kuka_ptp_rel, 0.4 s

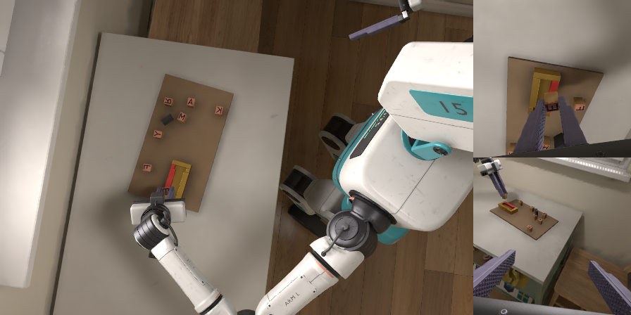R joints 68 110 -56 144 -56 39 -24, 357 -213 283, 52 63 -57, 78 -63 1, 128. L joints 52 82 -54 97 -82 72 -39, 460 429 102, 24 -27 -93, 76 65 0, 23. Torso joints 299. Camera 305 345 1302, 5 -9 -99, -80 -61 2

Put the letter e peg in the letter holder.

L: PTP_REL {A1 -0.48, A2 -3.09, A3 0.33, A4 -5.46, A5 3.20, A6 5.10, A7 -20.29}
L: GRIP(0.5)
